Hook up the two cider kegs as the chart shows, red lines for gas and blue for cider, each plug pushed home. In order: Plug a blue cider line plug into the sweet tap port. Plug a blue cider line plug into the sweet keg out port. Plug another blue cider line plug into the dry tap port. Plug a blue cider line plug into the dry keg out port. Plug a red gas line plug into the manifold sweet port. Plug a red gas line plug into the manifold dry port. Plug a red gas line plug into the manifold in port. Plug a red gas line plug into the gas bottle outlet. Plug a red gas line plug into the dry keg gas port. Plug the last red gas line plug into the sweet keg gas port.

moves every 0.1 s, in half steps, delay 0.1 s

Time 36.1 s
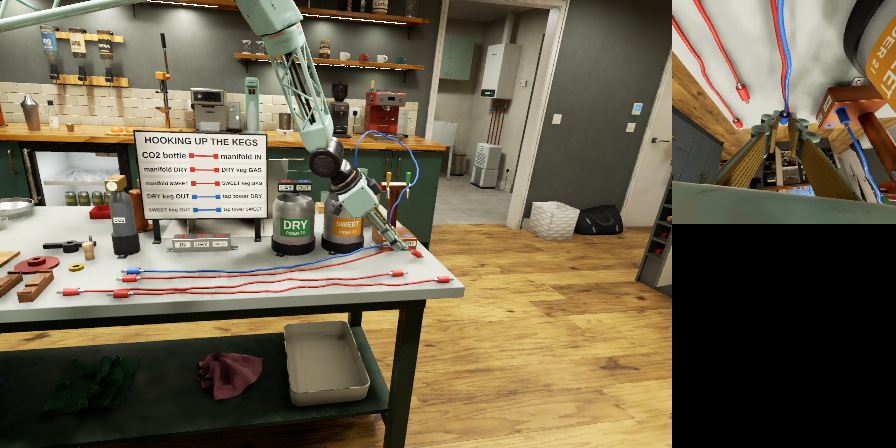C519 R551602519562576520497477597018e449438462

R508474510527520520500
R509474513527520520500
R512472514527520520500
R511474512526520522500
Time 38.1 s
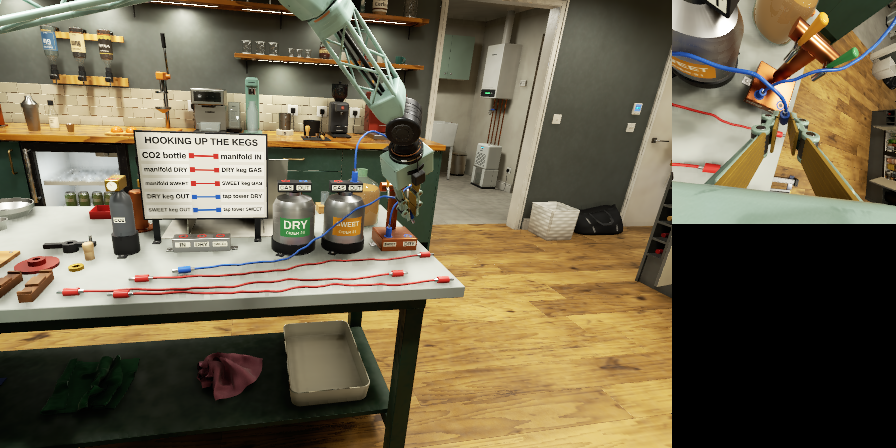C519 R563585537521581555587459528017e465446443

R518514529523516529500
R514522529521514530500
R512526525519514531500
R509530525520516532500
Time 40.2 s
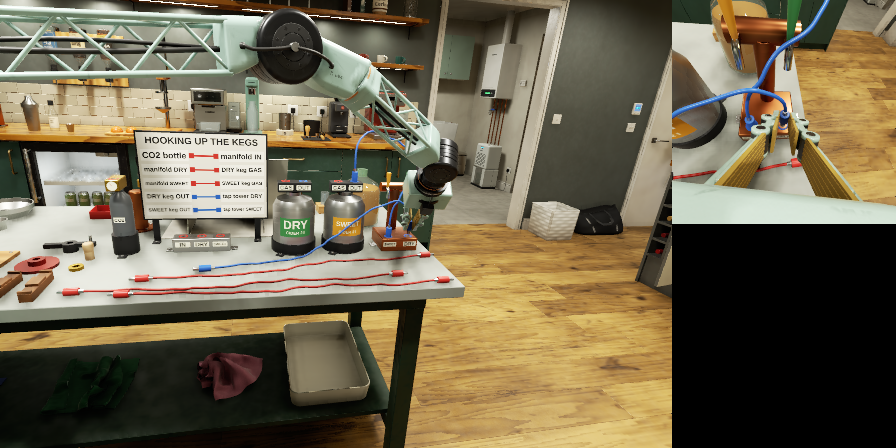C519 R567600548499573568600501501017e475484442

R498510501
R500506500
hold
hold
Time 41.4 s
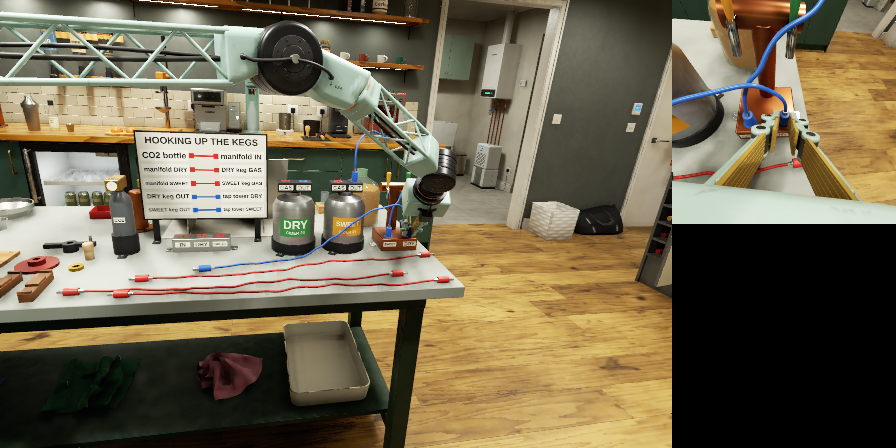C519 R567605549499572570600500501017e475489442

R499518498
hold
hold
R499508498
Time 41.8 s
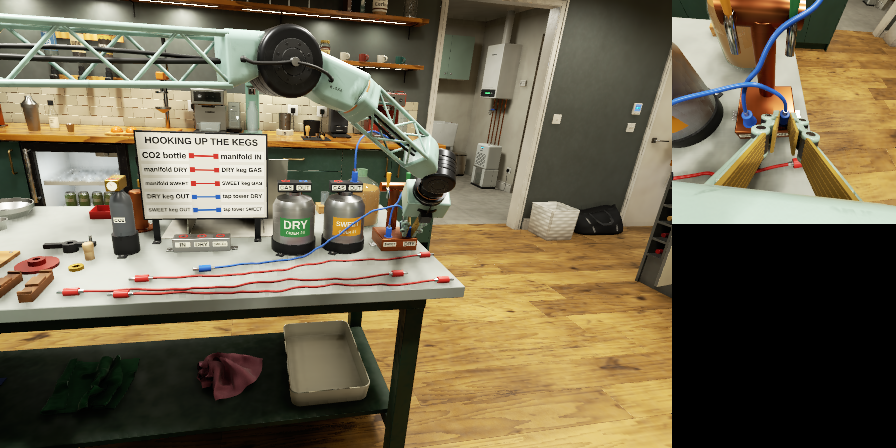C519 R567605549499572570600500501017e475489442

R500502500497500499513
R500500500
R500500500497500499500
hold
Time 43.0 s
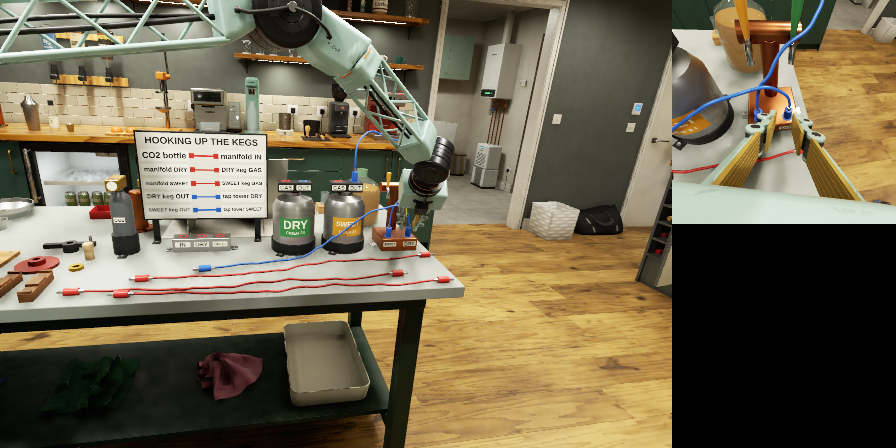C519 R561594538505571570599503489031e472458437

R425454447492528511500
R417456450489530509500
R413458450485530506500
R409462447480530504500
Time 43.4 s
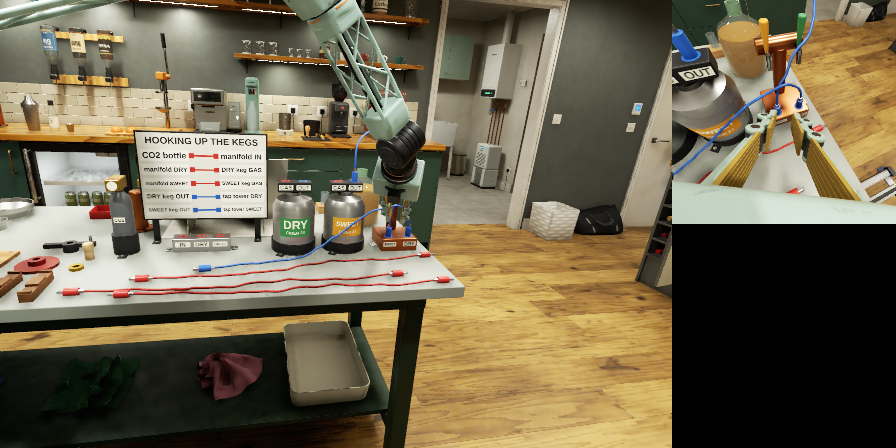C519 R546585527518573566594507467031e461430436

R406464449477530504500
R403468453472530504500
R400472455471528505500
R405480461471524505500
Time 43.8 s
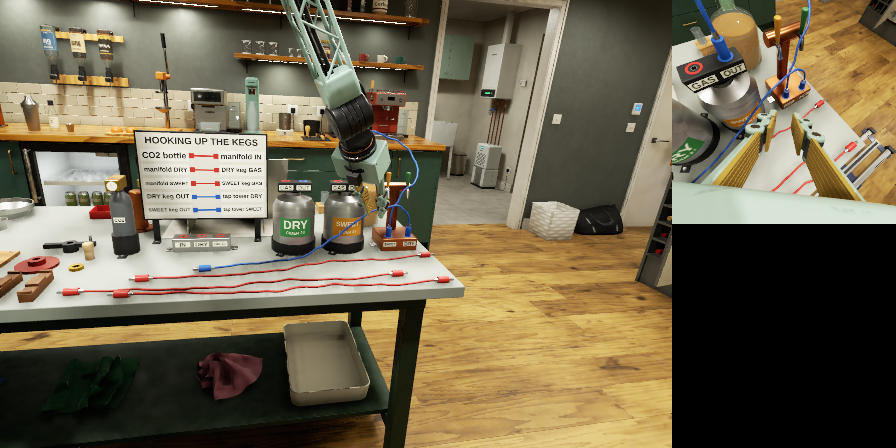C519 R528577516531581551584502446031e444408440

R413488466472520504500
R414494468472518504500
R398496465469520506500
R391500464468522508500
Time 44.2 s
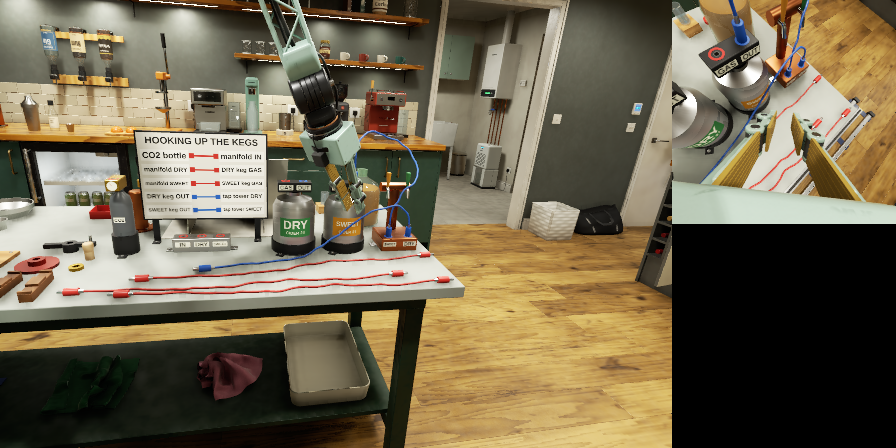C519 R512572509535588532576493435031e430397445

R392508470469520510500
R398514472471518514500
R397514479470518516500
R397514484470520521500
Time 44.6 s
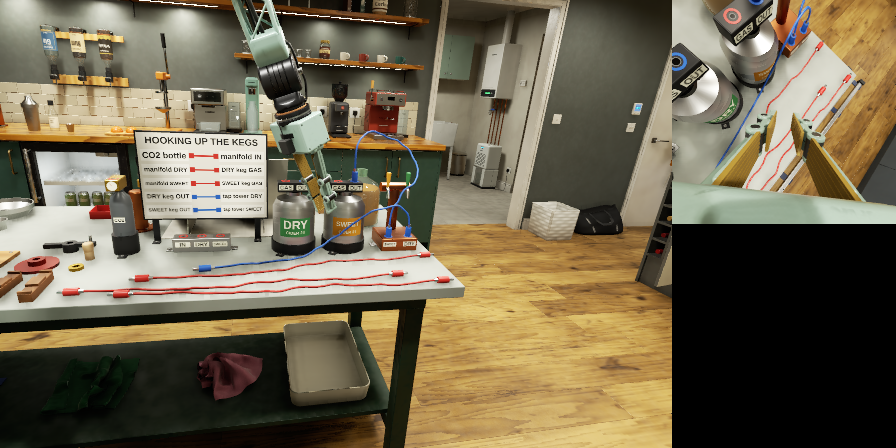C519 R491573503532594510567485427031e418392453

R396518489473520526500
R396522493475520530500
R401526495479520532500
R404528500480518534500
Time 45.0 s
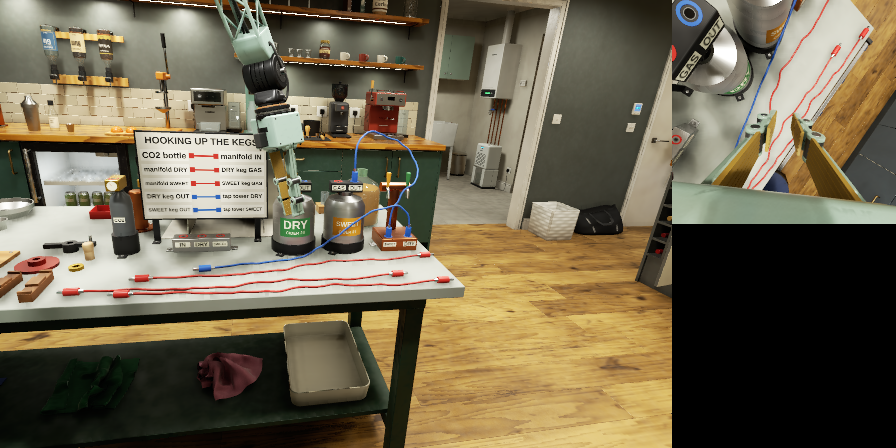C519 R470576500516598491559483421031e413395461

R412528498484518536500
R416530501486518537500
R418534500489518538500
R421534502492516539500
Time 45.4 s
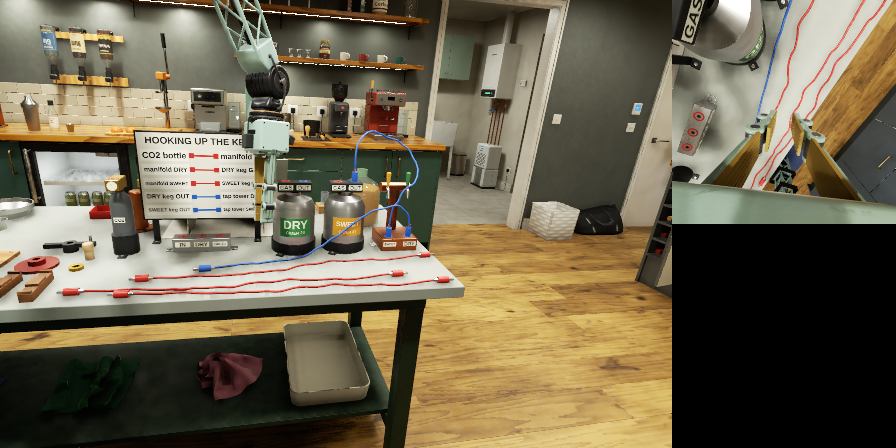C519 R451582499493597479552486416031e415403467

R426536502494516540500
R431540499494518540500
R436548499496518539500
R445554500496518539500
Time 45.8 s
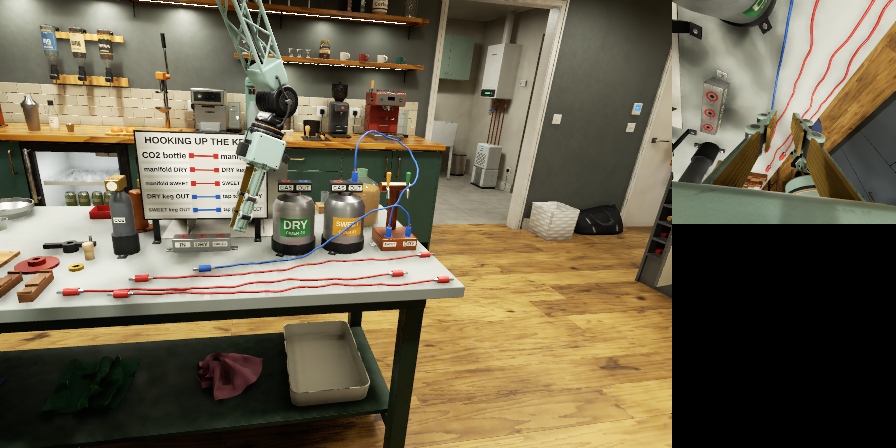C519 R436589499467591476545493411031e423415472

R461558499498516533500
R477560499500514525500
R488544500503510514500
hold
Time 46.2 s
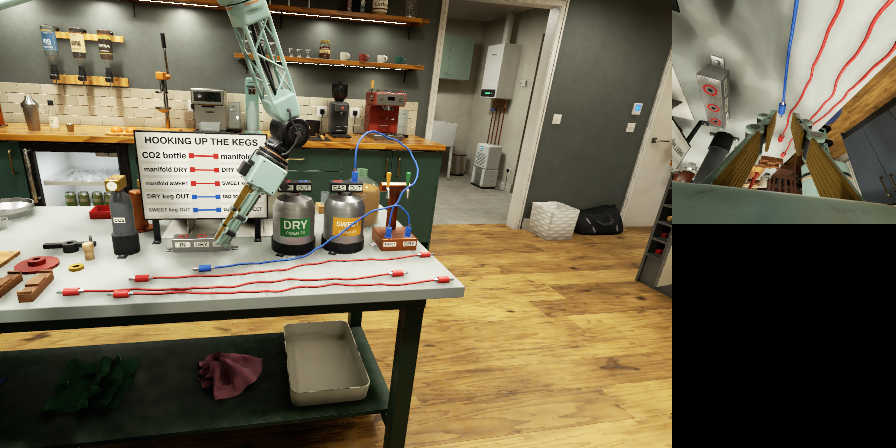C519 R428600499448582478537499407031e432429474

hold
hold
hold
hold
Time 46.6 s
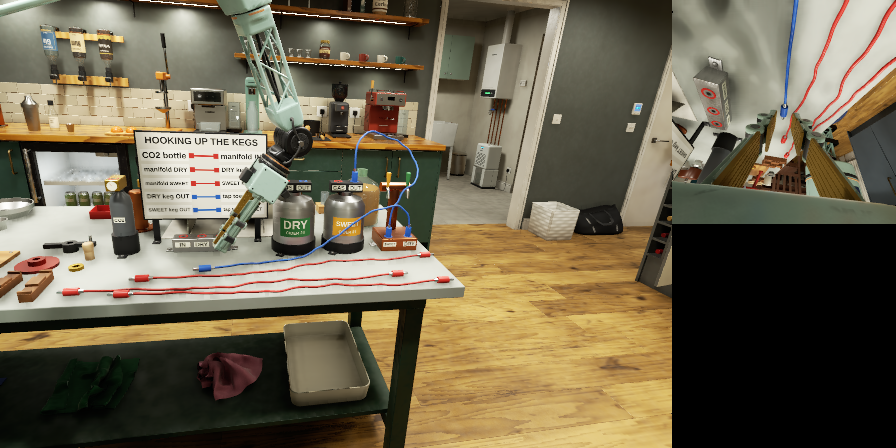C519 R428601499447582480536500407031e433430473

hold
R480532493
R460562485
R454570482498498501500
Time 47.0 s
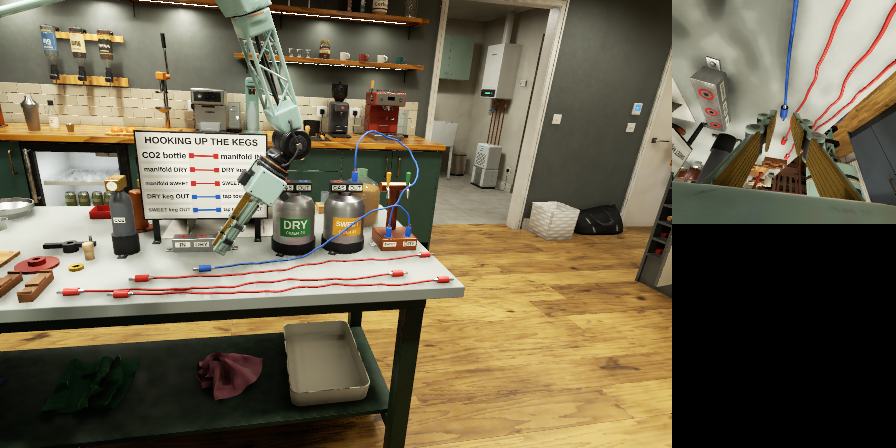C519 R424608497446582480536500407031e433433476

R466550489
R479532491
R486520496
R494508497
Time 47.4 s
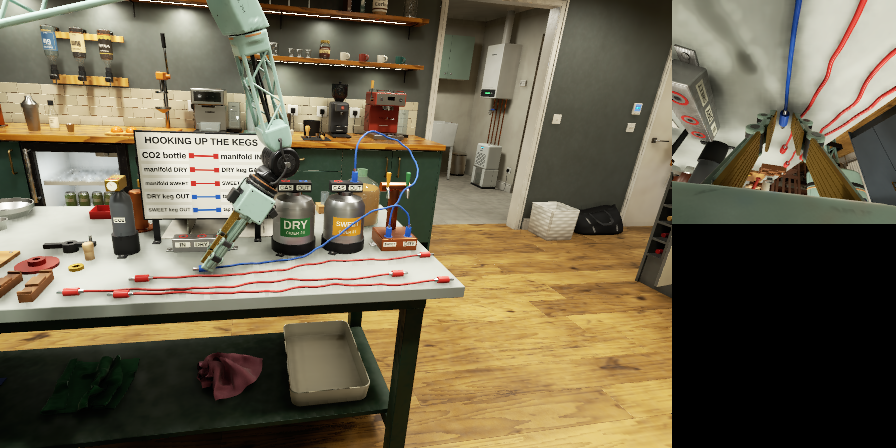C519 R419616495446582479537500407031e433438479

hold
hold
R500500500500500500469
hold
hold
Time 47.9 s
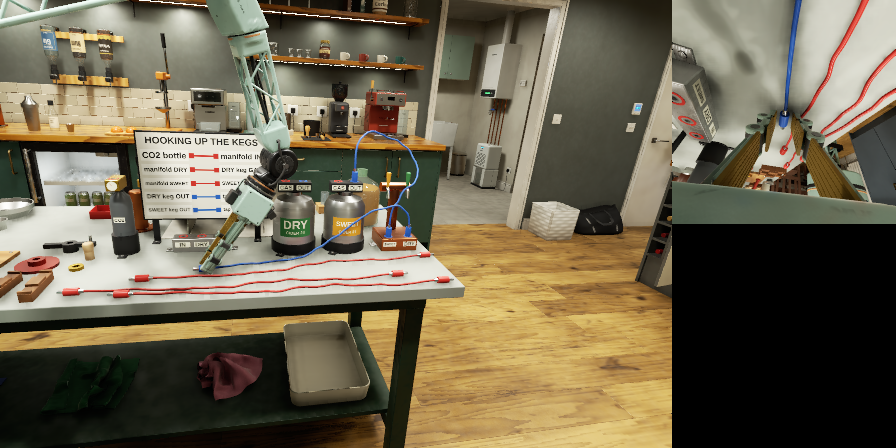C519 R419616495446582479537500407030e433438479

hold
hold
hold
hold
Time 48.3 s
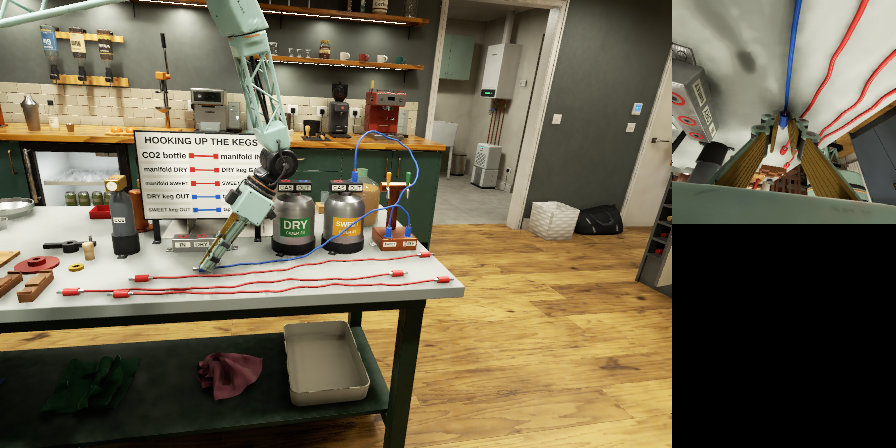C519 R419616495446582479537500407017e433438479

hold
R500486500
R501470502502500499500
R508442507507500492500
R516422512511498483500
R524416519516496475500
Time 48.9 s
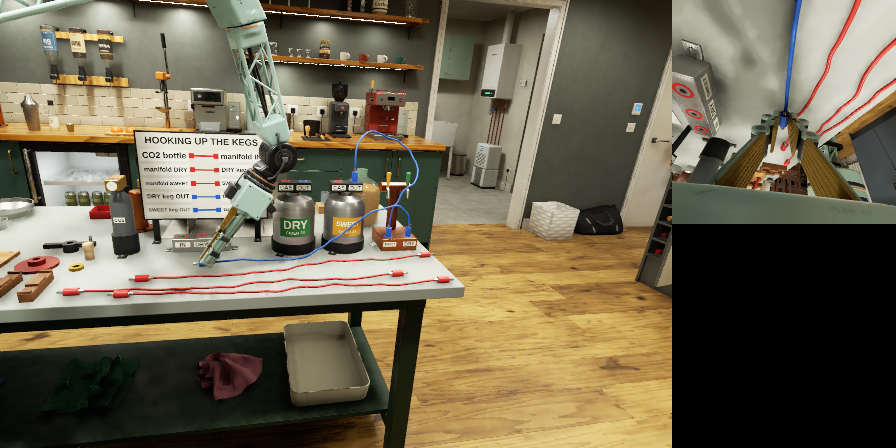C519 R420608496449584482536502407017e429426475

R528424526520494471500
R533434530520494471500
R534440529520496471500
R538444532519496469500
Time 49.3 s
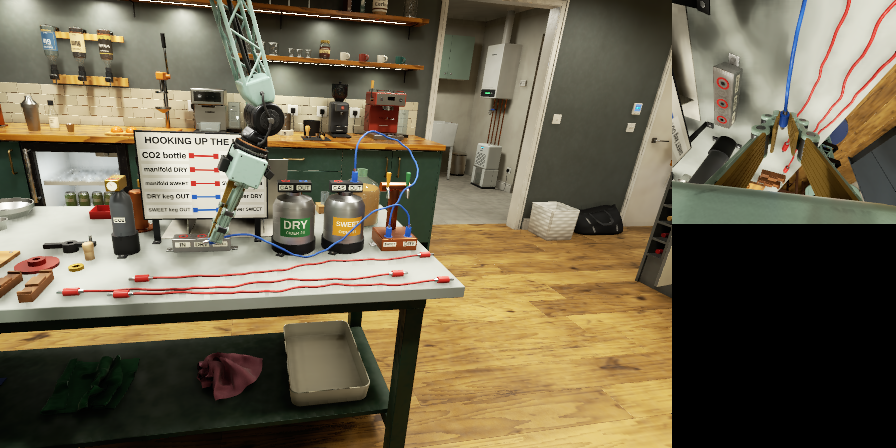C519 R426593501468594493541507409017e418405467

R538446532521494468500
R539446533521494468500
R539448533521494468500
R539448533520494466500
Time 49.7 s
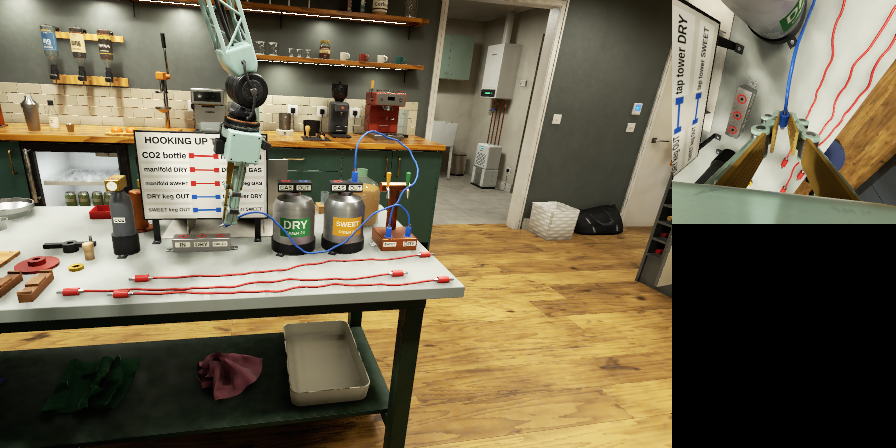C519 R434582508489599507546511412017e408391460

R540448535520494466500
R540448535520494466500
R540450535518494467500
R543450536518496467500
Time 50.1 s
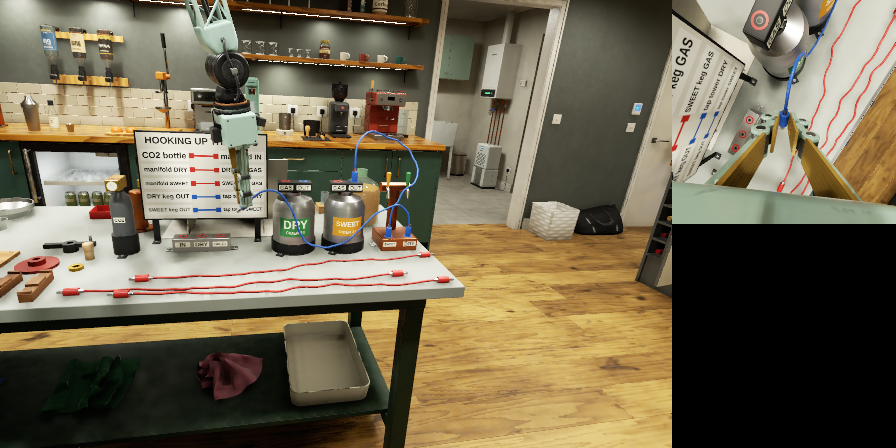C519 R442571515511597521553512416017e400382456

R544450538520496466500
R545452537520494466500
R547450540519494464500
R547450540517496465500
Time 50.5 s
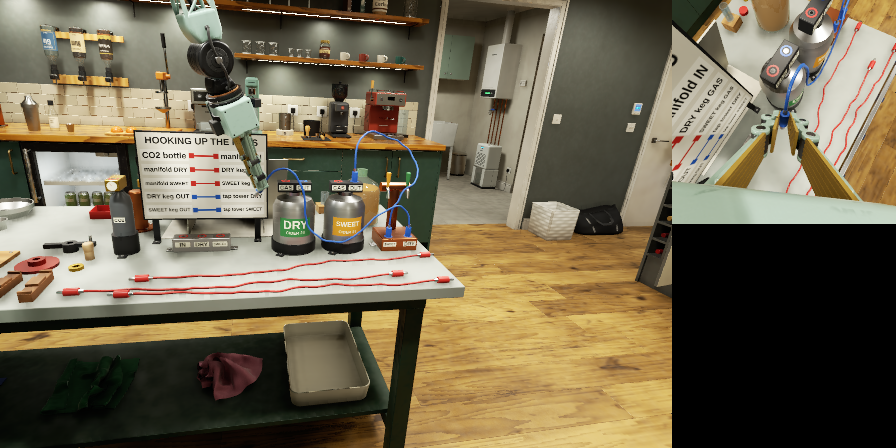C519 R451561523531589534559511420017e395378454

R550450541519498464500
R555452545519498464500
R558456551519496464500
R563472557519496464500
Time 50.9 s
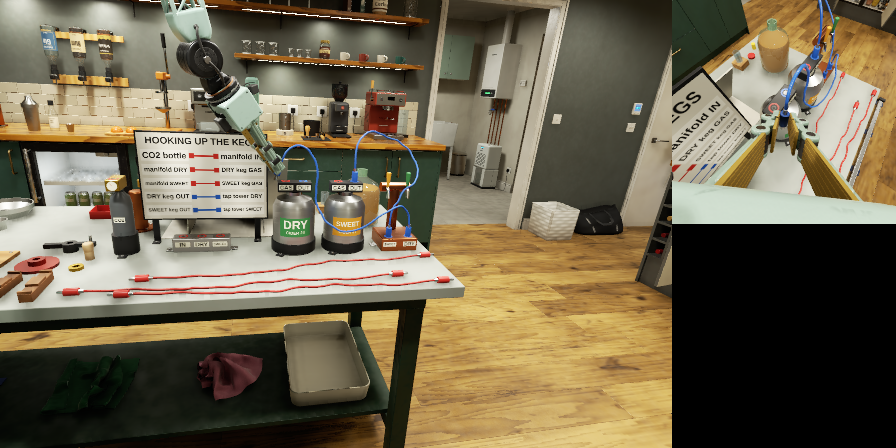C519 R462550531549575545563506423017e394379456

R567492559518498467500
R557524549513500474500
R536542533508500482500
R517534514
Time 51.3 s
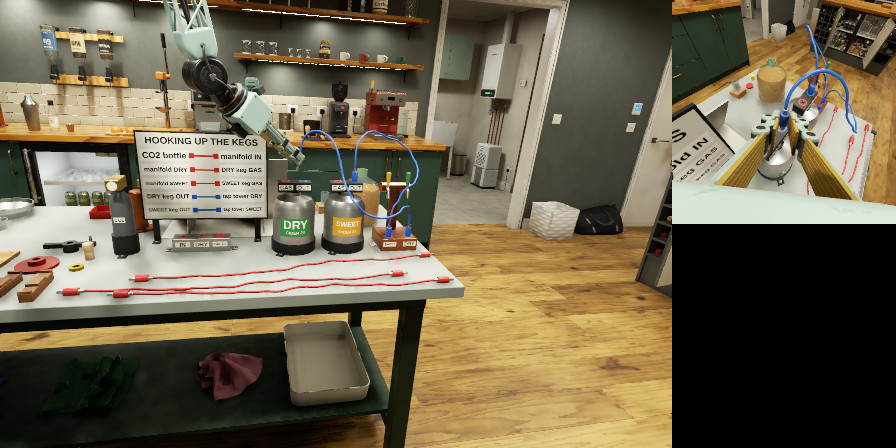C519 R474550542560560553565501424017e400390465

R505518504
hold
hold
hold
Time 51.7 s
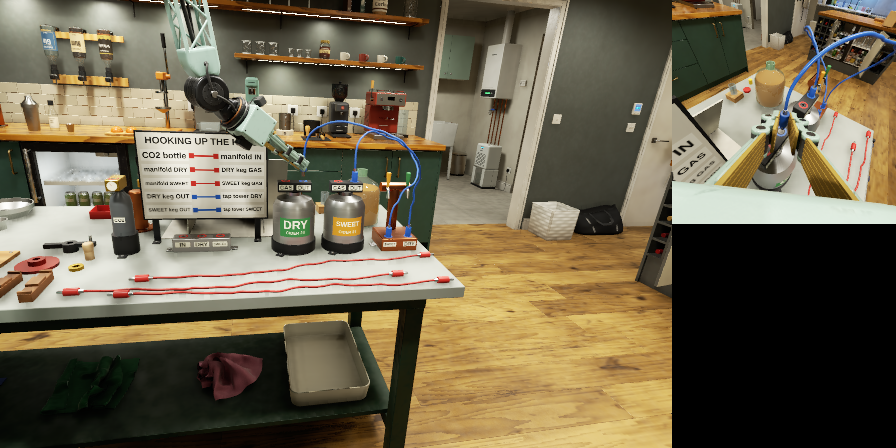C519 R475553543562557554565500424017e401392467

hold
hold
R500500500
hold
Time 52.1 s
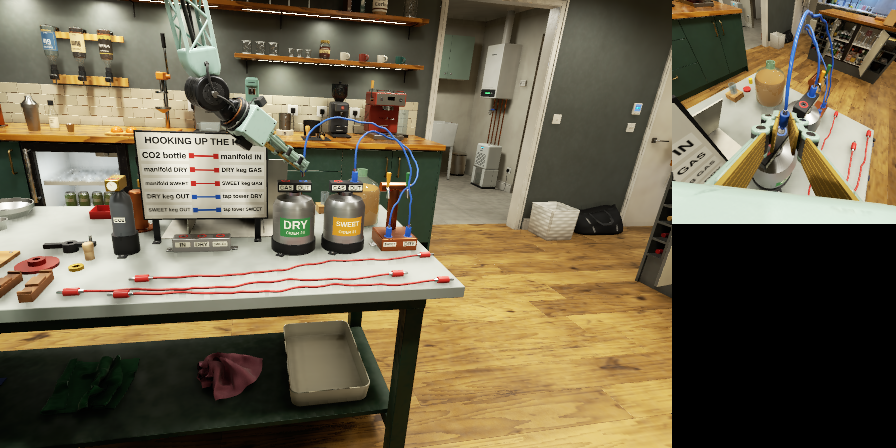C519 R475553543562558553565500424017e401392467

hold
hold
hold
hold
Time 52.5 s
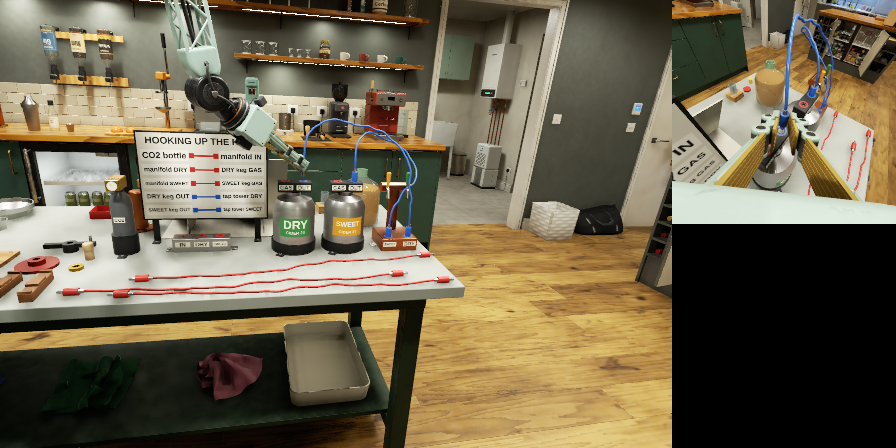C519 R475553543562558553565500424017e401392467

hold
hold
hold
hold
